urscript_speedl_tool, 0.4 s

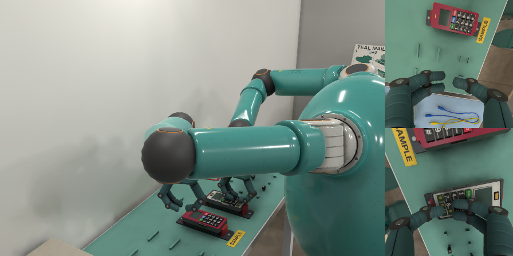R 124 716 1109, -1 100 0, -77 -1 64, 12, tips 0 -16 130, 12 14 131, -12 13 130. L -38 614 911, 1 100 0, 92 -1 -38, 12, tips 0 15 130, 12 -14 130, -12 -14 130. Base. Camera 1555, -1 39 92, 100 2 0

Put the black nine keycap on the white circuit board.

speedl(in_tool([-0.060, 0.019, -0.026, 0.00, 0.00, -0.04]), a=5) # right
rq_move(231) # right
set_thumb([0.000, 0.002, 0.000]) # right
set_index([0.000, 0.000, 0.000]) # right
set_middle([0.000, 0.000, 0.000]) # right
speedl(in_tool([0.000, 0.000, 0.000, 0.00, 0.00, 0.00]), a=5) # left
rq_move(232) # left
set_thumb([0.000, 0.000, 0.000]) # left
set_index([0.000, 0.000, 0.000]) # left
set_middle([0.000, 0.000, 0.000]) # left
set_base([0.000, 0.000, 0.000])
